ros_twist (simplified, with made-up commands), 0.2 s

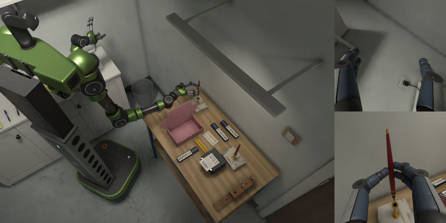R 585 -594 215, 61 -79 3, -79 -61 1, 5, tips 0 -10 144, 12 13 147, -12 13 146. L 658 230 410, 97 26 2, 13 -41 -90, 126, tips 0 75 145, 12 -74 147, -12 -74 147. Base. Camera -402 -912 1467, 48 28 -83, 44 -90 -5

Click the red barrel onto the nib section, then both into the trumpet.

right_twist: {linear: {x: 0.000, y: -0.008, z: -0.009}, angular: {x: -0.01, y: 0.01, z: -0.03}}
right_gripper: {position: 0.000}
right_thumb: {thumb_x: 0.000, thumb_y: 0.000, thumb_z: 0.000}
right_index: {index_x: 0.000, index_y: 0.000, index_z: 0.000}
right_middle: {middle_x: 0.000, middle_y: 0.000, middle_z: 0.000}
left_twist: {linear: {x: 0.000, y: 0.000, z: 0.000}, angular: {x: 0.00, y: 0.00, z: 0.00}}
left_gripper: {position: 0.126}
left_thumb: {thumb_x: 0.000, thumb_y: 0.000, thumb_z: 0.000}
left_index: {index_x: 0.000, index_y: 0.000, index_z: 0.000}
left_middle: {middle_x: 0.000, middle_y: 0.000, middle_z: 0.000}
cmd_vel: {linear: {x: 0.000, y: 0.000}, angular: {z: 0.00}}
